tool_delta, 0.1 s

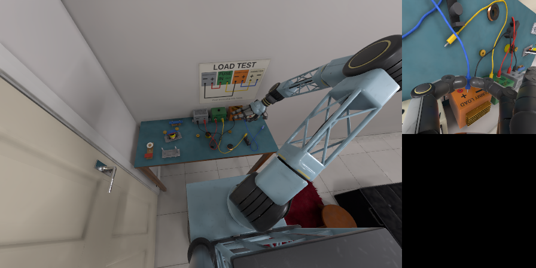R 317 779 652, -53 85 -7, -84 -53 -10, 4, tips 0 -16 158, 30 123 159, 0 11 160, -30 102 174. Camera 1665, 0 83 56, 100 0 0

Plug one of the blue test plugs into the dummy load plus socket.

R489489525498500500496t500514491i500502498m500478485r500507495
